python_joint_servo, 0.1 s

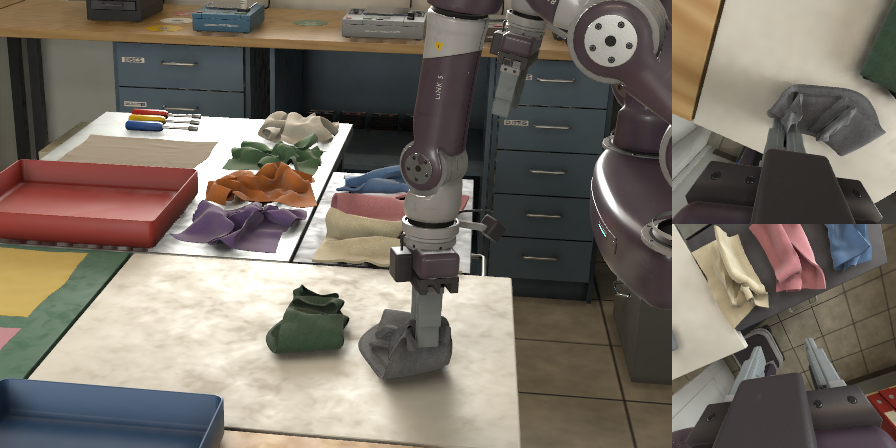R joints 56 4 11 127 13 31 -52, 256 -430 1040, 17 -3 -99, -25 -97 -1, 58. L joints -16 46 -3 131 -13 7 48, 361 107 868, 0 3 -100, 32 -95 -3, 7. Torso joints 728. Base. Camera 336 1318 1456, 11 -93 -34, -99 -12 2
right.servo_j([0.976, 0.076, 0.196, 2.210, 0.230, 0.548, -0.912])
right.gripper.move(0.058)
left.servo_j([-0.285, 0.795, -0.058, 2.287, -0.234, 0.127, 0.845])
left.gripper.move(0.007)
torso.move(0.728)
base.move(0.000, 0.000, 0.000)

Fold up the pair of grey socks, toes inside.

left.servo_j([-0.375, 0.764, -0.071, 2.243, -0.346, 0.242, 0.999])
left.gripper.move(0.006)
